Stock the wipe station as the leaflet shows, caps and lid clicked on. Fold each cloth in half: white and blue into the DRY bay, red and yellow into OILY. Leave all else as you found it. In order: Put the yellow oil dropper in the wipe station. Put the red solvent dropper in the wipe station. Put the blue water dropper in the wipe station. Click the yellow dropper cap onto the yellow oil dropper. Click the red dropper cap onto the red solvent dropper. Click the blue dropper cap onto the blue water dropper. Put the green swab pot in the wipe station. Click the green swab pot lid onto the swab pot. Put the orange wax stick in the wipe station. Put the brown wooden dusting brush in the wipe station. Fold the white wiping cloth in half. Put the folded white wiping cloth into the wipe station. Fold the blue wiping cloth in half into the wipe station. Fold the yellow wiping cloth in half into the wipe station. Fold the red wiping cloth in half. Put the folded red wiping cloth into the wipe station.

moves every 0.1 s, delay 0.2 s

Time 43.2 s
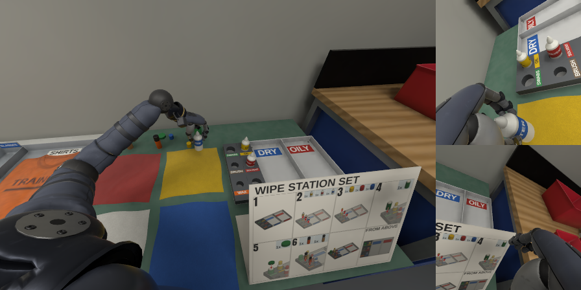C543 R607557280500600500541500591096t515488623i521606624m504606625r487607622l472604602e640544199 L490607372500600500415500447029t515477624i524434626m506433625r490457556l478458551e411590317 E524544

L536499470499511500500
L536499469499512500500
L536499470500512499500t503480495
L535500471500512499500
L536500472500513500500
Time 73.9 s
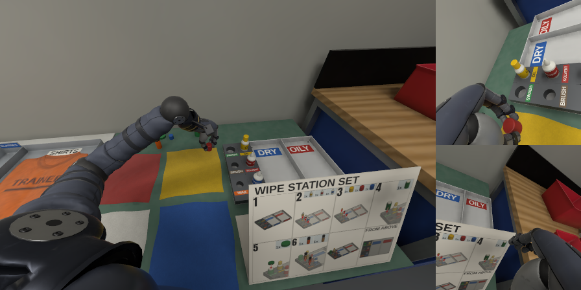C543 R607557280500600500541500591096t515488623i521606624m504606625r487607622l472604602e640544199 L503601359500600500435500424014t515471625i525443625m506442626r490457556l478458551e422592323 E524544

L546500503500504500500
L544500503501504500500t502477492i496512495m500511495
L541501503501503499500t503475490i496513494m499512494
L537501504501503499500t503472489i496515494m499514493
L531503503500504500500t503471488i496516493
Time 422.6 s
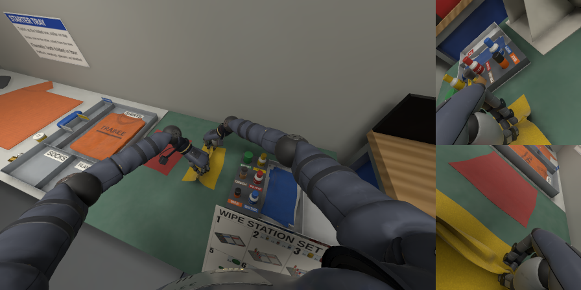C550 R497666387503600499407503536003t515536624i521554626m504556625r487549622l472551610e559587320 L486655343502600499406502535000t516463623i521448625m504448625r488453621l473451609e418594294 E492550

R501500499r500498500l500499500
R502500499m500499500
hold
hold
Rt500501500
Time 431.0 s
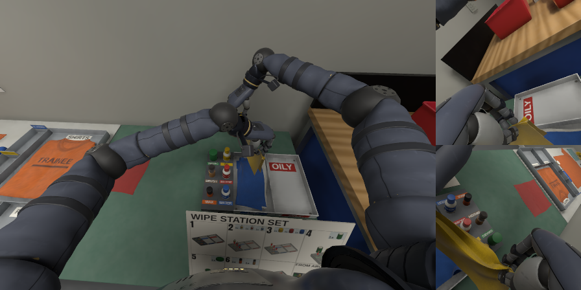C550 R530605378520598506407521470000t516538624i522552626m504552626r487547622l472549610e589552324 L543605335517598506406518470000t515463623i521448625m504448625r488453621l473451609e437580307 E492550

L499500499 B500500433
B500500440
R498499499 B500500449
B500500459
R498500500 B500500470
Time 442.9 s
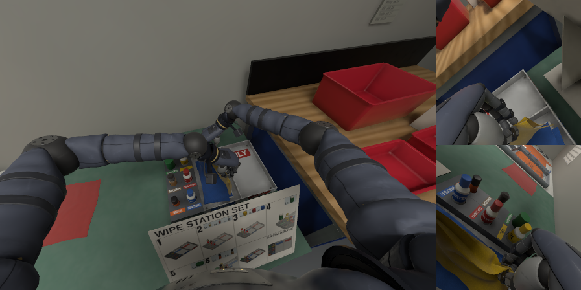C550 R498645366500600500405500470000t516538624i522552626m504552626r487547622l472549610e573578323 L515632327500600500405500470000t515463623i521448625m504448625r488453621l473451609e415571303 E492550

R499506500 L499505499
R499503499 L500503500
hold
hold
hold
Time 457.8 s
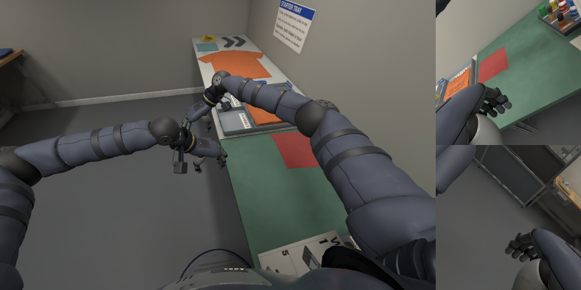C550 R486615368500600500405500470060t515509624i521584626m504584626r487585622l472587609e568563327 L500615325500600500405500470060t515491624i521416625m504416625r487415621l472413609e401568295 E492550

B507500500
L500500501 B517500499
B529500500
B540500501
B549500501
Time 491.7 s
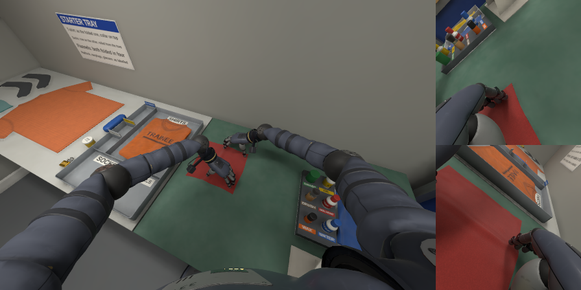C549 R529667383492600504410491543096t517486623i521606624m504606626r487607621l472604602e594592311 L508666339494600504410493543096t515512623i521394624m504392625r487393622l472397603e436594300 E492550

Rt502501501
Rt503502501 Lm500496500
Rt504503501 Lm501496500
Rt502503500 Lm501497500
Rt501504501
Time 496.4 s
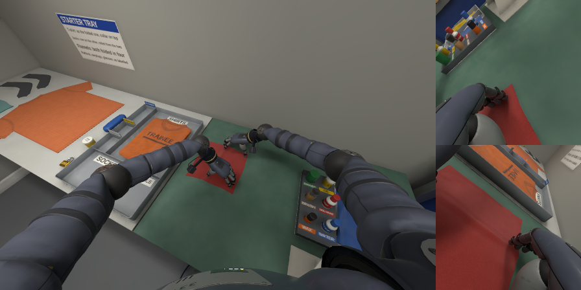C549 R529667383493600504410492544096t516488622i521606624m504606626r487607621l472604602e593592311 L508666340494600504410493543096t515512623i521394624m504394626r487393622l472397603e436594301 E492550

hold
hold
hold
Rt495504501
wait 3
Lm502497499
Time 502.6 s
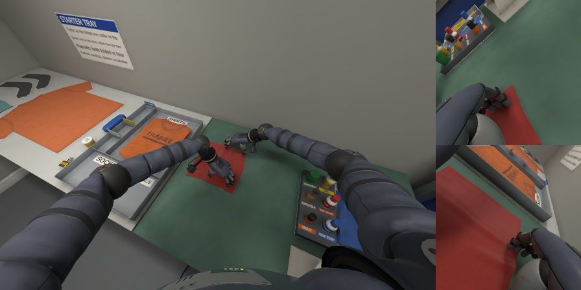C550 R529665382492600504410491543073t514505625i521592626m504594625r487594621l472595607e594591310 L507665339493600503410492543072t515495624i521411626m504405625r487406622l472409608e435593300 E492550

R496495501500500499500t501510499i500497500m500499500r500495500l500495501 L497496502500500499500i500504500m500505500r500505500l500503500
R494497502499499499500t500502500i500498500m500498500r500497500l500497500 L496498503499499498500t500497500i500504500m500504500r500503500
R492498502499499499500t500506500i500497500m500498500 L495499503t500495500i500502500m500501500l500501500
R492499502t500511499i500492499m500493499 L494500503499499499500t500499500i500502500m500502500
R492500501500499499500t500498500i500499500m500499500 L494500503499500498500t500495500i500502500
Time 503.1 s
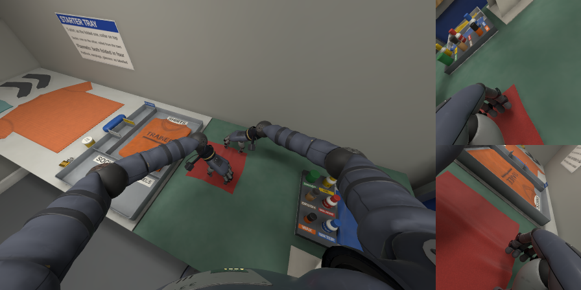C550 R526663383493600503410492543056t515513624i521584626m504584626r487584621l472586609e593590311 L506663340495600503410494543058t515489624i521416626m504416625r487416622l472415609e433593300 E492550

R493500501500499498500 L494500502t500502500i500501500
R493500502 L495500503500499499500
R493500502499500499500 L495500503499499498500
R492500501499499499500 L495500503
R493500502499499498500 L494500503499499499500
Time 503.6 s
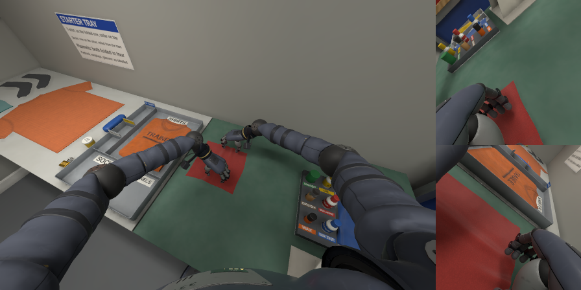C550 R522663384495600502409495542056t515512624i521582626m504583625r487584621l472586609e589589314 L503663342498600501409498542057t515489624i521418626m504416625r487417622l472415609e432593299 E492550

R493500502 L494500503
R492500502500500499500 L494501503500500498500
R493501502500499498500 L495501503499499498500
R493501502 L495502503499499498500
R494503501 L496504502
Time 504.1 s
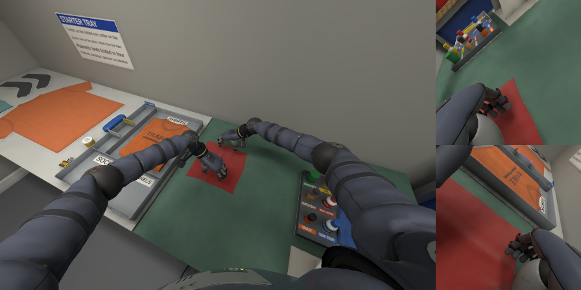C550 R519663385498600501409498541056t515511624i521582626m504583625r487584621l472586609e584589316 L500663343501600500409501541057t515489624i521418626m504416625r487417622l472415609e431593299 E492550

R496506500499500500500 L496505502
R497506500 L498505501
R500505500 L500505500
R500505500 L500505500
R500504500 L500503500
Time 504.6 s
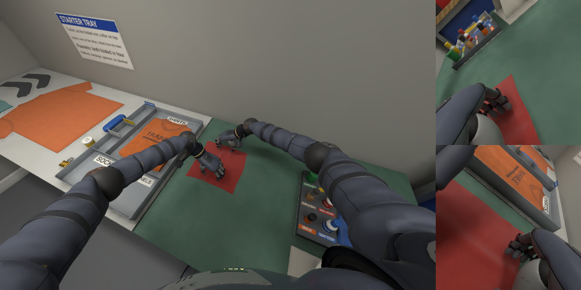C550 R517666385498600500408499540056t515511624i521582626m504583625r487584621l472586609e580590316 L498665344502600499409502540057t515489624i521418626m504416625r487417622l472415609e432595298 E492550

L500502500
hold
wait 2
R500501500
R500503500 L501502500
R500504500 L500504500
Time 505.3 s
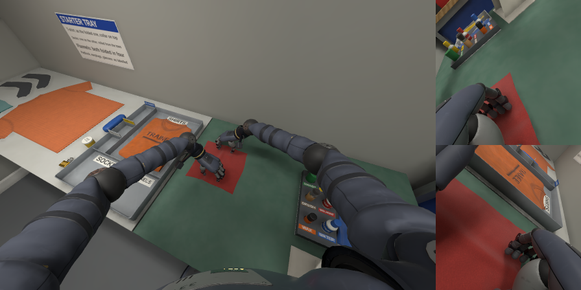C550 R517667386498600500408499540056t515511624i521582626m504583625r487584621l472586609e580591316 L498667344502600499409502540057t515489624i521418626m504416625r487417622l472415609e432595298 E492550

R500505499 L500505500
R500506499
R501506500 L499506500t500499500
R501506500500500500500
Li501499500
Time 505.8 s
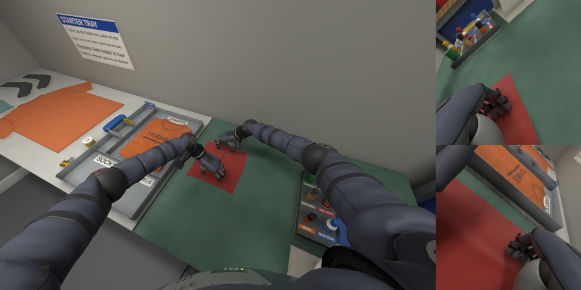C549 R516667386499600500408499540057t515510624i521582626m504583625r487584621l472586609e579591317 L499667345501600500409501540058t515490624i521418626m504417625r487417622l472415609e433595299 E492550

Lt500498500
hold
Lt499498501i500498500m499500500
Lt499497501
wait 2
Rt501509500i500492500m500492500r500492500l500491500 Lt500492500i500508500m500508500r500508500l500508500
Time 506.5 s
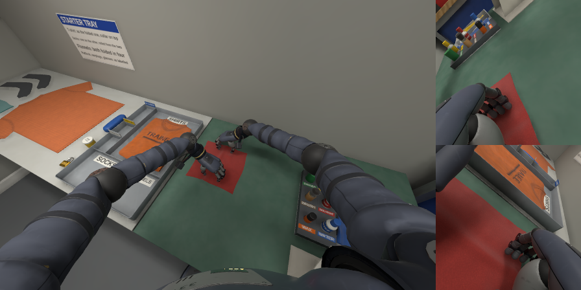C549 R516667386499600501409499540058t515510624i521582626m504583625r487584621l472586609e579591317 L499667345501600500408501540058t515490625i521417625m503417625r487417622l472415609e433595299 E492550

Rt501506500i500498500m500499500r500493500l500494500 L499505500t500489500i500512500m501512500r500511500l500511500
Rt501518498i500492499m500495499l500495500 Lr500507500
Rt502531494i500488497m500492498r500497500l500498500 Lt500502500i500505500m500505500r500505500l500504500
Rt503534493i500486497m500491498 Lt500500499m499500500r500504500l500503500
Rt503532493i500488498m500491499r500496500l500496500 Lt501488498i500507498m500502499r500506500l500504500
Rt502516496i500491499m500491500r500492500l500493500 Lt501475496i500512497m500505498
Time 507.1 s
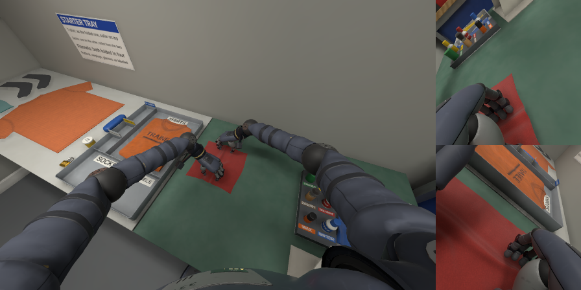C549 R517667386499600501408499540035t515524623i521571624m504576624r487576622l472578609e579591317 L498667345501600500408501540048t515490625i521425626m504428625r487426622l472425609e432595299 E492550

Rt500503500i500494500r500491500l500491500 Lt502466493i499517496m501508498r500503500l500503500
R503505499t499495503i500498500r500491500l500491500 Lt502467493i499513497m500508498r500503500l500504500
R505506499t498492504i500500501m500496501r500493500l500493500 L503503499t502479495i500508499m500508500r500506500l500506500
Rt498490504i500502501 L501502500t500499501i500503501r500508500l500508500
R504507499t499491503l501497500 L500503500t499507503i500500502m500504501r500508500l500508500
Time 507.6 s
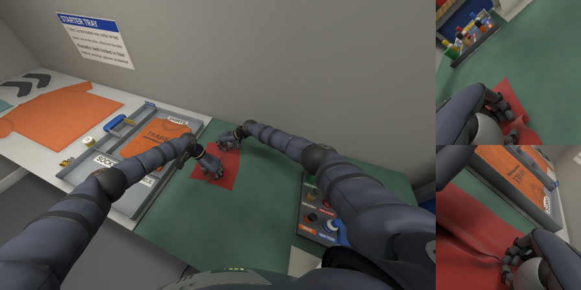C550 R516667386498600501408497540007t517543619i521561623m504569624r487566622l472568609e579592316 L499668344502600500409501540006t517460619i520442622m504436623r487433622l472431609e433595298 E492550

Ri500502501r500498500 Lt499508504m500504501r500507500l500507500
Rt500495501l500498500 L499505501t499507503r500505500l501505500
R505507499t500494502i500502501l500499500 Lt499506502i501498502r500504500l501504500
Lr500503500l500503500
R504508499 Lt499505501m500502500r500503500l500503500
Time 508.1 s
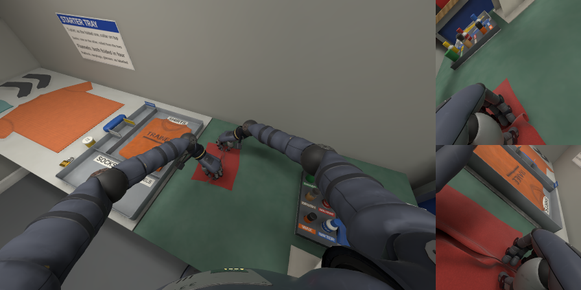C549 R516667387497600502408497540017t516535622i521564625m504569625r487562622l472563609e579592316 L499667345502600500409502541009t516465622i520443623m504441624r487444622l472442610e433596299 E492550

Rt499495501r500499500 Li500499501m500502501
Rl500499500 L496505501i500498501
R504508499 L496506501t499504501r500501500l500501500
Rt500495501 Lm500502500r500501500
Lt500502501l500501500
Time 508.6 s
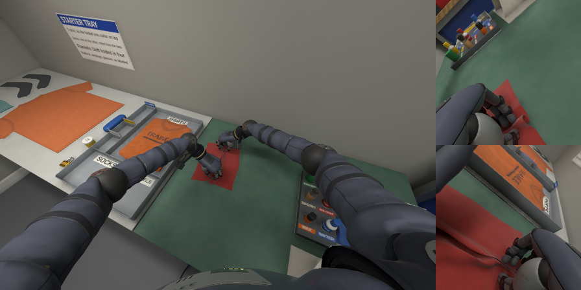C549 R516667387497600502408497540018t516534623i521564625m504569625r487561622l472563609e578592316 L499667345503600500409502541012t515469623i521444625m504441625r487447622l472445610e433596299 E492550

hold
Rt499495501
hold
Rt500499501i500499500m500496500 Lt500498500i500501500m500504500r500501500
R504507499t500505499i500496499m500494499 L497506501t501493498i500504499m500505499
Rt501510497i500493498m500492498 L497505501t501486496i500507498m500507498l500501500
Rt501511496i500493498r500499500 Lt501486496i500507498m500507498r500501500
hold
Li499506498m501507498r500501500l500502500
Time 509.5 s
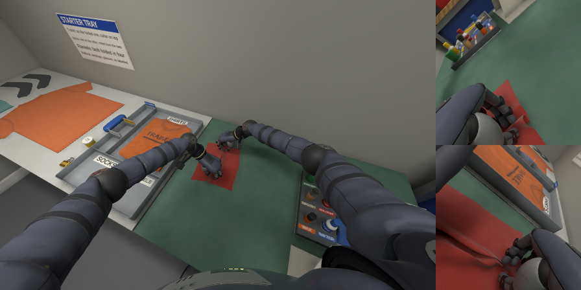C549 R515667386498600502408497540009t516539621i521559624m503568625r487561622l472562609e578592316 L499667344503600500409502541002t516462622i521447624m504443625r487449622l472446610e433596299 E492550

Rl500499500 Lt501492497i499507498m501507498r500502500
Ri500497499m501497500r500499500 Ll500502500
Rt500503499i500496499m501498500r500498500 Lt501491497i500508497m500505498r500502500l500502500
Rm500498500l500499500 Lm500505498
Rt500504499m500498500l500499500 Lr500501500
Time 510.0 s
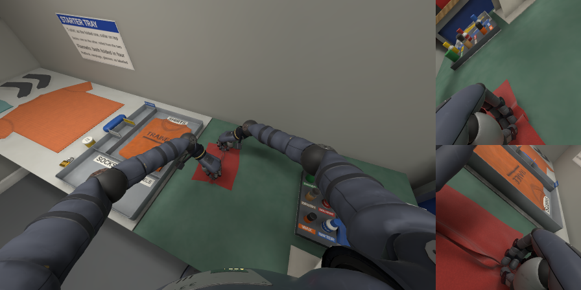C549 R516668386498600501408497540002t516543620i521559624m504561624r487559622l472561609e578592316 L499667344502600500409502541000t516461622i521447625m504447625r487451622l472449610e433596299 E492550

Ri500495499m500498500
Rr500499500l500499500 Lt501490497
Rt500504499m500497500r500498500
Rt500505499l500499500 L496504501m500505498r500501500
R504504499i499494499l500499500 L497503501i499509497l500501500
R504502499m500497499r500498500l500498500 L497501501m501506498
R503500499t500506498m500497499 L497498501
R503497500i500492498m500497499r500498500l500498500 L498496501t501489496m501506498
R502493500 L499493500i499509497
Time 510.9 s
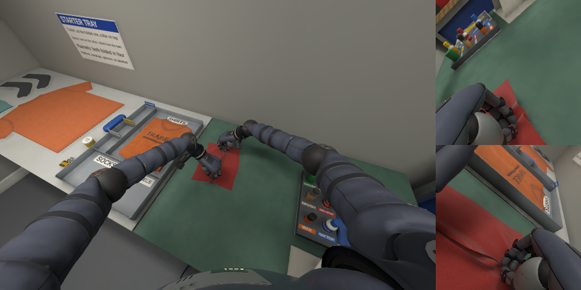C550 R516667386498600501408498540000t516544621i521559625m504558624r487557622l472558609e579591316 L499667344502600499409502541000t516461622i521447625m504448625r487453622l472451610e432595298 E492550

R500490500t501507498 L500491499
R500490500m500497500r500499500l500499500 L500491500i499510497m500506498
R500490500i499493497r500499500 L500491500t501488496
R500491501t501508497i499492497r500498500l500499500 L499491500t501487496
R500491500m500497499l501499500 L500492500t501486495i499510496m501506497
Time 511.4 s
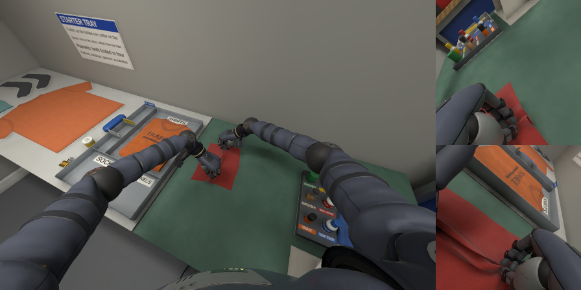C550 R517663386499600500409498540000t516544622i521558625m504557624r487555622l472557609e582589316 L499663344502600500409502540000t516462623i521448625m504450625r487453622l472451610e430594299 E492550

R500492500 L500493499
R500493500 L500494499
R500493500l500499500 L500494500t501485495
R500495500 L500496500i500511496
L500498500
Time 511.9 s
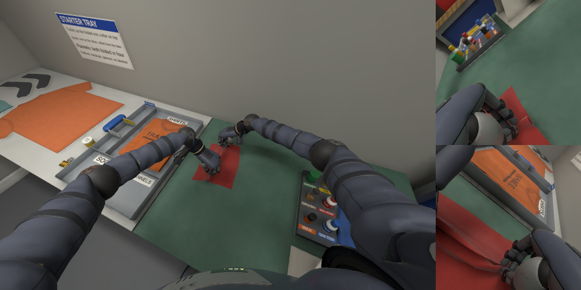C550 R517659386499600500408498540000t516544622i521558625m504557625r487553622l473555609e584587317 L498658344502600500409502541000t516462623i520448626m504450626r487453622l472451610e429592299 E492550

hold
Lm500507497
R500500500
hold
Li498511496
hold
Lt501484494
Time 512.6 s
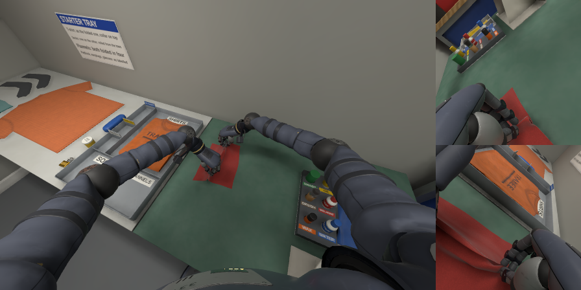C550 R517658386499600500408498540000t516544622i521558625m504557625r487553622l473555609e584587317 L498658344502600499409502540000t516462624i522449626m503451626r487453622l472451610e428592299 E492550

Lm501506497
Lt501483494i499511495
Lm501506497
hold
hold
hold
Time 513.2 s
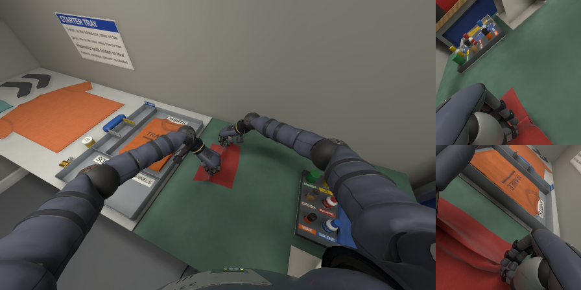C550 R517658386499600500408498540000t516544622i521558625m504557625r487553622l473555609e584587317 L498658344502600499409502540000t516462624i521448626m504451626r487453622l472451610e428592299 E492550

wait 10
Rt500502500i500498500m500503501r500506502l499505502 Lt500491497i499505498m500500499r499494502l498494501
Rt499477506i501518504m500523504r499525504l497521503 Lt499516503i501479504m499475504r498471505l495476503
Rt499454504i500538502m500538503r499540503l497538498 Lt499538502i500459502m500452502r499450502l497454497
Rt500448500i500544498m500541500r501541499l500538494 Lt500548500i500448498m500449499r500451498l502453492
Rt500463496i500532496r502527497 Lt500536497m501467496r502468495l504473493
Rt500482496m500516497r501514497l503512495 Lt500520496m501484496r502485496l503488495
Rr500509497l502508496 Lr501494498l502494497
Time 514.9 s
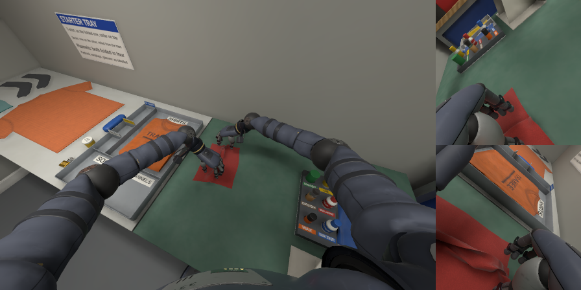C550 R517658386499600500408498540082t515499626i521597627m504596628r487595625l470594608e584587317 L498658344502600499409502540080t515499626i521406628m503403628r486403625l469404607e428592299 E492550

Ll501495497
Rl500504498
Rr500501500
hold
hold
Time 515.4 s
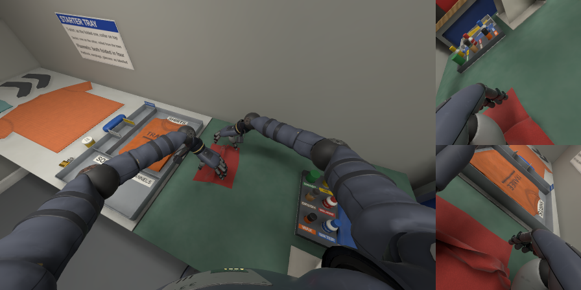C550 R517658386499600500408498540096t515488623i521606624m504606625r487607621l472604603e584587317 L498658344502600499409502540096t515512623i521395624m504394625r487393622l472396602e428592299 E492550

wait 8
R500500501 L501500500
R500500502 L502500500500500501500
R501500503501500501500 L504500500501500502500
R501500504501500502500 L505500500501500502500
R502500504501500502500 L506500500501500502500
R501500505501500502500 L506500500501500503500
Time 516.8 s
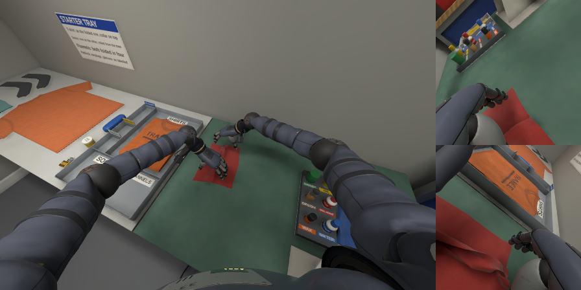C550 R517658387498600501408497540096t515488623i521606624m504606625r487607622l472604602e584587317 L500658344500600500409500540096t515512623i521395624m504394625r487393622l472395602e430592300 E492550

R501500505501500502500 L505500500501500503500
R500501504 L505500500501500502500
R500501504501500502500 L506500500501500502500
R501500505 L506500500501500502500
R501501505501500502500 L505501500501500502500
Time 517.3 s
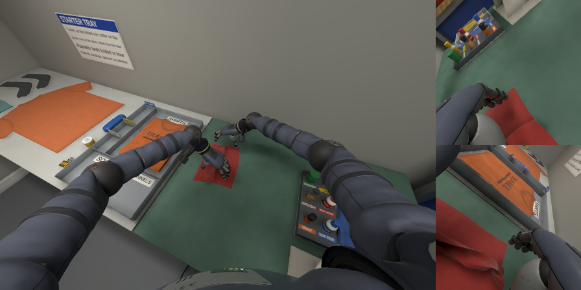C550 R517658389494600503409494540096t515488623i521606624m504606625r487607622l472604602e582589316 L502658345495600502409495540096t515512623i521395624m504394625r487393622l472395602e433591301 E492550

R501501505501500502500 L505502501501500503500
R501502504501500502500 L505502501502500503500
R500503503 L505502500
R500504502500500501500 L503503500500500501500
R500504502 L502505500500500501500
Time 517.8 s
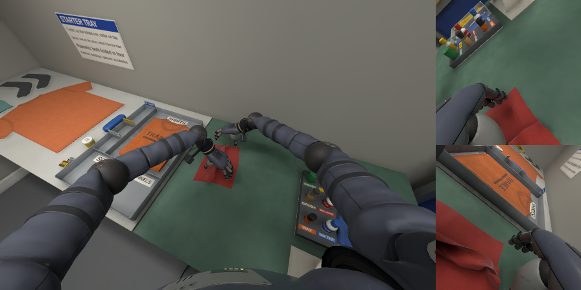C550 R517659392490599504409489540096t515488623i521606624m504606625r487607622l472604602e580590316 L505659345490599504409489540096t515512623i521395624m504394625r487393622l472395602e436590302 E492550

R500505502 L502505500
R500505501 L501504500
R500505500 L500504500
R500505499 L500505499
R500505499 L500505499
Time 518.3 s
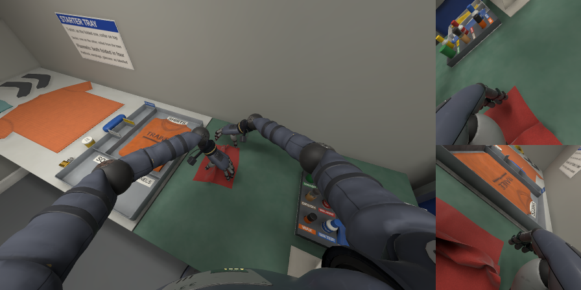C550 R517661393490599504409489540096t515488623i521606624m504606625r487607622l472604602e577591316 L506661345489599504409489540096t515512623i521395624m504394625r487393622l472395602e438591302 E492550

R501505500 L500505500
R500505500 L500505500
R499505500 L500504500
R500504500 L500503500
R500503500 L500503500
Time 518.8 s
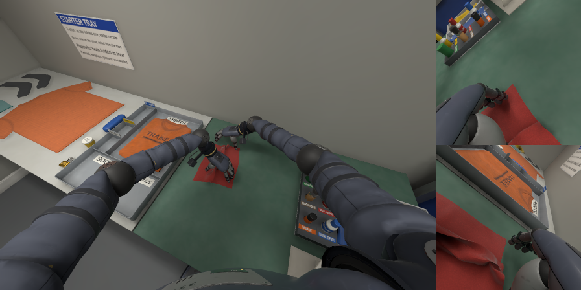C550 R518664393490599504409489540096t515488623i521606624m504606625r487607622l472604602e575592316 L506664345490599504409489540096t515512623i521395624m504394625r487393622l472395602e439592301 E492550

R500502500
hold
hold
hold
hold
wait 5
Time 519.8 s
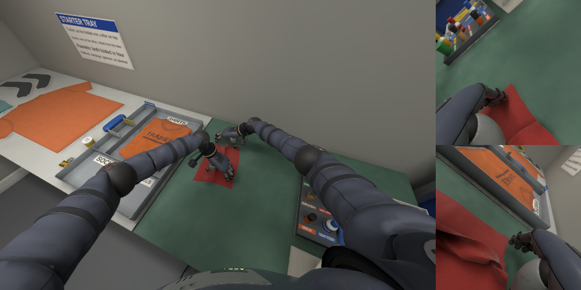C550 R517666393490599504409489540096t515488623i521606624m504606625r487607622l472604602e574593316 L506665345490599504409489540096t515512623i521395624m504394625r487393622l472395602e439593301 E492550

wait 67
R500501500 L499501499
R500502500
R499503500 L500502500
R499504500
R500504500 L500502500
hold
hold
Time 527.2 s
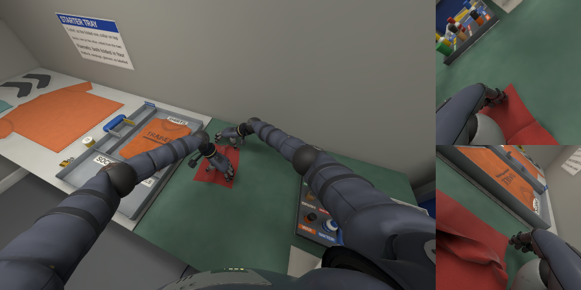C549 R517666393490599504409489540096t515487623i521606624m504606625r487607622l472604602e572593317 L506665345490599505409489540096t515512623i521395624m504394625r487393622l472395602e439593301 E492550

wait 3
Rt500502500
Lm500499501
hold
hold
Rt500503501
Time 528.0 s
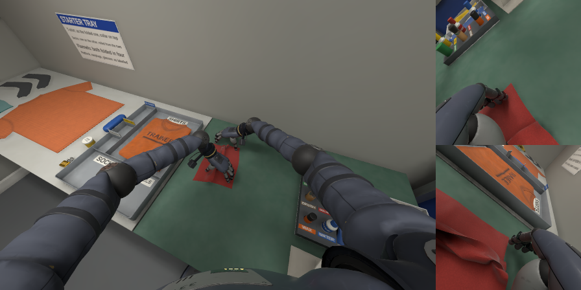C549 R517666393491599504409490540096t515487622i521606624m504606625r487607622l472604602e572593317 L506665345490599505409489540096t515512623i521395624m504394626r487393622l472395602e439593301 E492550

hold
Rt501504501
Rt501505501 Lm499499500
Rt501506501 Lm499499499
Rt500505501
Rt500504501 L499503501m500498499
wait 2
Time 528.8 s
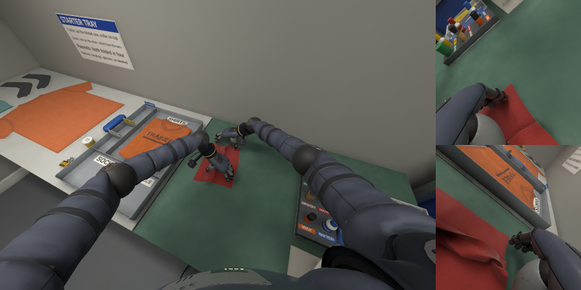C549 R518666393491600504409490540096t516489623i521606624m504606625r487607622l472604602e572593317 L506665345490599505409489540096t515512623i521395624m504394625r487393622l472395602e439593301 E492550

Rt500504501
R499503499 Lm500499501
hold
hold
hold
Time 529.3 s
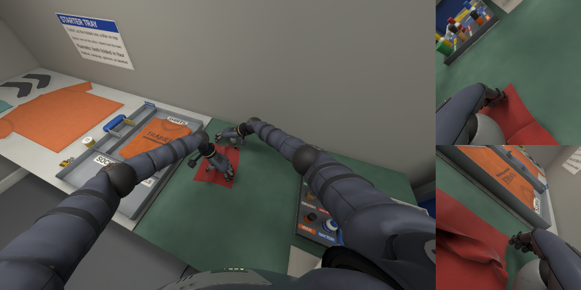C549 R518666393491599504409490540096t515488623i521606624m504606625r487607622l472604602e572593317 L506665345490599504409489540096t515512623i521395624m504393625r487393622l472395602e439593301 E492550

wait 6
Lm500499500
hold
hold
hold
R500504499 L501503499
R501504498 L502504499m499499500
R503504496 L503504498
R505504495 L504504497
R507505495 L505505496
R509505494t503500500 L506505495m500495500
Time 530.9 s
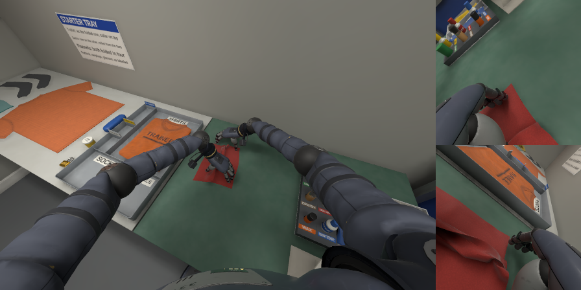C549 R519666392491599504409490540096t513491623i521606624m504606625r487607622l472604602e576593316 L507665345491599505409490540096t515512623i521395624m503396625r487393622l472395602e440594301 E492550

R511506493 L507505494m501493500
R511506493t505496499 L508505494m501490499
R511507492t506493499 L508505493m502487499
R511507492t507492499 L508505493m502484498
R511507492t507492500 L508505493m502483498
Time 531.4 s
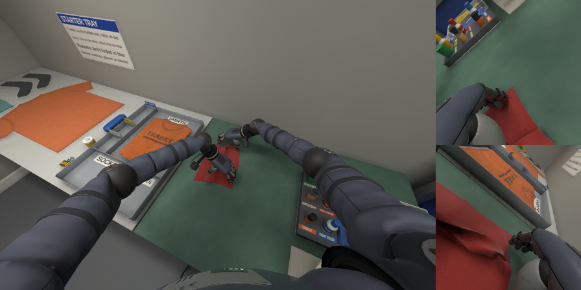C550 R522666390490599505409489540091t513500624i521606624m504606625r487607622l472604602e582594314 L510665343491599505409490539096t515512623i521395624m503402626r487393622l472395602e440594301 E492550

R511507492t507492499 L508505493m502481498
R511507491t507491499 L508504493m502481497
R512508491t507491499 L508504493m502481497
R511507492t507490499 L508505493m501483497
R512508492 L508504494m501487497
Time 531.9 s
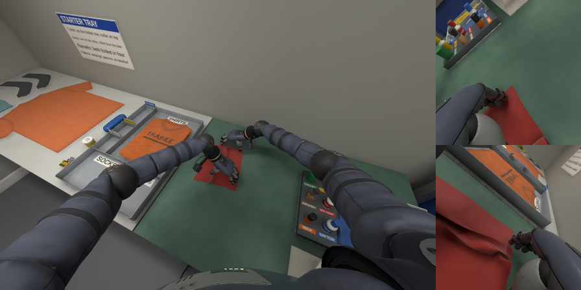C550 R526666387490599505409489540089t516502625i521606624m504606625r487607622l472604602e588594312 L513665341491599505409490539096t515512623i521395624m504394625r487393622l472395602e441595300 E492550

R511508491t506489498 L508504494
R512508491t505489498 L508504494m501491498
R511508492 L507504494m500494499
R511508492t503489498 L507504494m500495499
R512508491 L507504494m500496499
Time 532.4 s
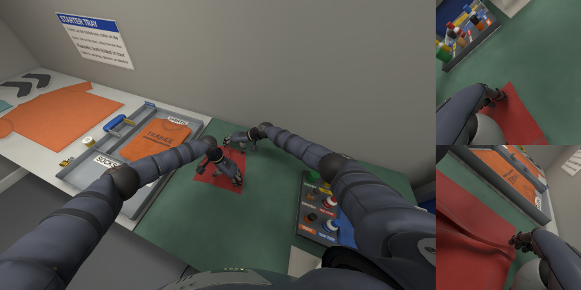C550 R530666384490599505409489540089t519502626i521606624m504606625r487607622l472604602e592594309 L515666339491599504409490540096t515512623i521395624m505387624r487393622l472395602e442595300 E492550

R512508491t502490498 L508504494m501496499
R512508492t501490498 L508504494m501496499
R512507492 L507505494m501496500
R512508492t500489498 L507505494
R512508492t500490498 L508504493
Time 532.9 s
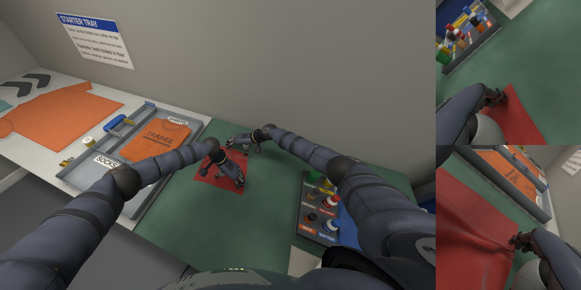C549 R534666381490599505409489540089t519502625i521606624m504606625r487607622l472604602e597594307 L518666337491599505409490539096t515512623i521395624m504393625r487393622l472395602e443596300 E492550

R512507492 L508505493m502491499
R512507492 L508505493m502490499
R511507493t500490498 L507505494m502488498
R510508494t500491498 L507504494
R509508495t500491499 L506504495m502487498
